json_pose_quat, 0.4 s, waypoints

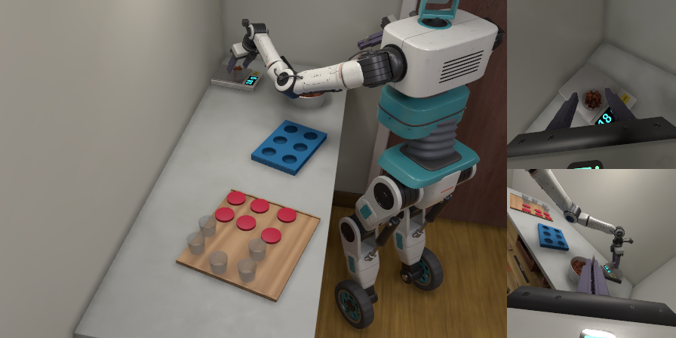R 415 -39 225, 18 95 -24, 91 -8 40, 3. L 740 326 75, 57 2 -82, 3 -100 0, 66. Base. Camera -952 1243 1091, 67 -40 -63, -50 -86 1
{"right": {"position": [0.415, -0.039, 0.225], "rotation": [0.285, -0.488, -0.616, -0.548], "gripper": 0.003}, "left": {"position": [0.740, 0.326, 0.075], "rotation": [0.007, -0.954, -0.016, -0.301], "gripper": 0.066}, "base": [0.000, 0.000, 0.000]}

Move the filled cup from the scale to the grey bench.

{"right": {"gripper": 0.000}, "left": {"position": [0.740, 0.326, 0.068], "rotation": [0.007, -0.953, -0.016, -0.302]}}
